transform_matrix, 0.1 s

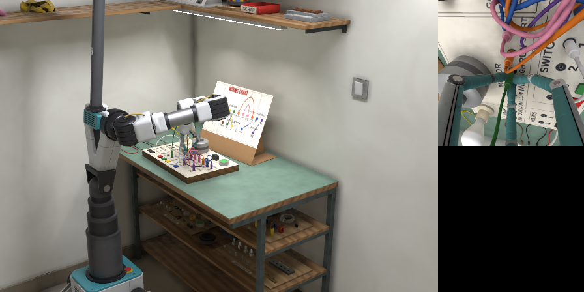R 534 71 880, 23 33 -91, -84 55 -2, 6, tips 0 -12 198, 3 7 198, -6 4 198. Base. Camera -1061 -2292 1935, 57 75 -34, 79 -61 0
matrix: -0.495 -0.837 0.234 0.534 -0.769 0.548 0.330 0.071 -0.404 -0.017 -0.915 0.880; gripper: 0.006; thumb: 0.000 -0.012 0.198; index: 0.003 0.007 0.198; middle: -0.006 0.004 0.198
base: 0.000 0.000 0.000

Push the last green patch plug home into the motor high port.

matrix: -0.516 -0.838 0.180 0.534 -0.800 0.546 0.248 0.071 -0.306 -0.016 -0.952 0.872; thumb: 0.000 0.003 0.193; index: -0.013 -0.007 0.189; middle: 0.009 -0.005 0.191
